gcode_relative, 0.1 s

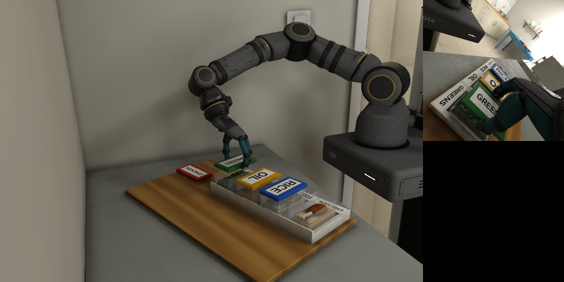R 477 -18 98, 0 0 -100, -38 92 0, 51, tips 12 7 104, 18 71 105, 4 71 105. Base. Camera 781 806 467, -27 -90 -34, -95 30 -5

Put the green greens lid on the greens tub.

G91 G1 X0.0 Y0.0 Z0.0 A0.0 B0.0 C0.0 S35.7
M100 (thumb) 0.0 -1.3 -0.1
M100 (middle) 0.6 1.1 -0.1
